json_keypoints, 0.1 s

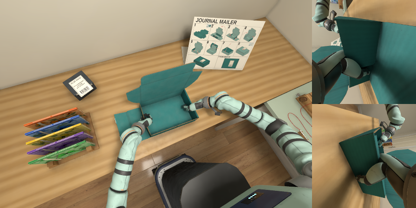R 507 -122 23, 48 3 -88, 2 100 4, 10, tips 14 26 104, 17 48 104, 3 49 104. L 545 143 22, 68 -3 -74, 5 100 1, 0, tips 12 -32 104, 18 -41 105, 3 -42 105. Base. Camera 345 229 774, 30 -22 -93, -41 -91 9
{"right": {"points": [449.4, -125.2, 128.4, 506.2, -137.2, 22.2, 506.9, -107.1, 23.5], "thumb": [14.2, 25.6, 103.8], "index": [16.9, 47.7, 103.9], "middle": [3.0, 48.9, 104.3]}, "left": {"points": [463.6, 146.2, 110.6, 545.1, 152.6, 22.3, 544.1, 132.7, 22.1], "thumb": [12.0, -31.9, 104.1], "index": [17.7, -41.1, 105.2], "middle": [2.5, -42.3, 104.6]}, "base": [0.0, 0.0, 0.000]}

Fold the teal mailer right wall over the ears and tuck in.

{"right": {"points": [449.0, -125.8, 126.8, 506.2, -136.3, 20.9, 506.8, -108.4, 22.1], "thumb": [12.2, 26.5, 104.7], "index": [17.9, 46.7, 105.9], "middle": [3.0, 45.9, 105.3]}, "left": {"points": [463.7, 146.2, 109.5, 545.5, 152.6, 21.4, 544.5, 132.6, 21.2], "thumb": [18.8, -60.8, 89.2], "index": [15.6, -23.2, 96.2], "middle": [3.9, -34.7, 100.2]}, "base": [0.0, -0.1, 0.000]}
